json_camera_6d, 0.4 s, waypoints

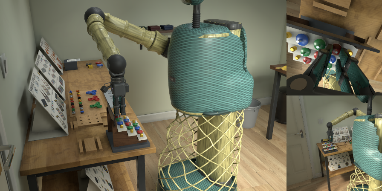R -114 73 1411, 3 93 36, -27 -34 90, 19. Base. Camera 711, -3 -93 -36
{"arm": {"position": [-0.114, 0.073, 1.411], "rotation": [-0.963, 0.120, -0.240, -0.266, -0.337, 0.903], "gripper": 0.019}, "base": [0.000, 0.000, 0.000]}

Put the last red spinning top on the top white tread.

{"arm": {"position": [-0.111, 0.015, 1.390], "rotation": [-0.964, 0.121, -0.238, -0.266, -0.336, 0.904], "gripper": 0.019}, "base": [0.000, 0.000, 0.000]}
